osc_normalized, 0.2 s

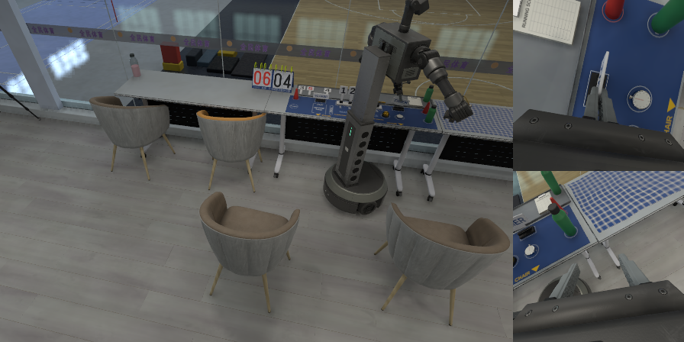R 421 -312 961, 53 47 -71, 67 -74 0, 72. L 399 199 848, 35 -21 -91, -50 -87 0, 4. Base. Camera -1506 -1820 2269, 22 71 -67, 96 -29 0

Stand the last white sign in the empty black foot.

[0.000, 0.000, 0.000, 0.000, 0.000, 0.000, -0.31, 0.007, -0.002, -0.020, 0.000, 0.000, 0.000, 1.00, 0.000, 0.000, 0.000]
